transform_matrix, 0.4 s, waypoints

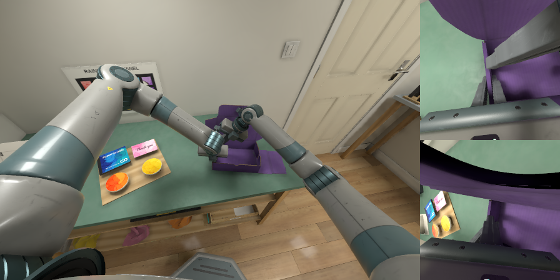R 649 55 80, 4 53 -85, 5 -85 -52, 0. L 615 67 20, 42 3 -91, 7 -100 0, 13. Base. Head 9 46. Camera 134 12 656, 69 10 -72, 15 -99 0
right matrix: 0.998 0.054 0.039 0.649 0.025 -0.850 0.526 0.055 0.061 -0.524 -0.849 0.080; gripper: 0.000
left matrix: 0.904 0.072 0.421 0.615 0.065 -0.997 0.033 0.067 0.423 -0.002 -0.906 0.020; gripper: 0.013
base: 0.000 0.000 0.000
head: 0.150 0.800

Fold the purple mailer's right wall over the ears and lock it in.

right matrix: 0.997 0.064 0.046 0.648 0.038 -0.897 0.441 -0.029 0.069 -0.438 -0.896 0.110; gripper: 0.015
left matrix: 0.939 0.072 0.336 0.613 0.066 -0.997 0.028 0.064 0.337 -0.004 -0.942 0.053; gripper: 0.026
head: 0.148 0.800
